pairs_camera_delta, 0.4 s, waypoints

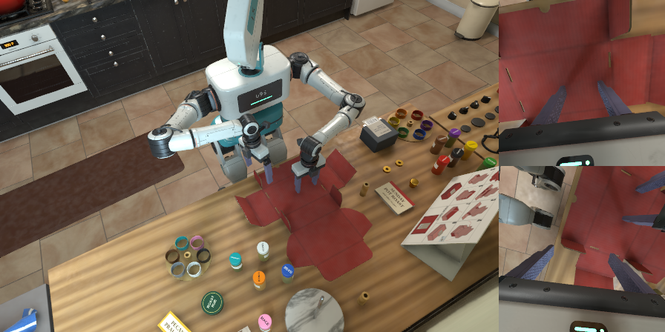R 40 22 1307, 17 65 74, 61 52 -59, 124. L 241 83 1348, 7 60 80, 89 -40 22, 72. Base. Camera 1166, -7 -60 -80

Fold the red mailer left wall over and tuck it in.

R: position x=-4 y=+21 z=+28 rotation rx=+1.4 ry=+5.5 rz=+10.8 grip=+4 | L: position x=+2 y=+13 z=+18 rotation rx=-0.5 ry=+0.0 rz=-0.1 | base forward=+0 left=+0 turn_left=+0.0
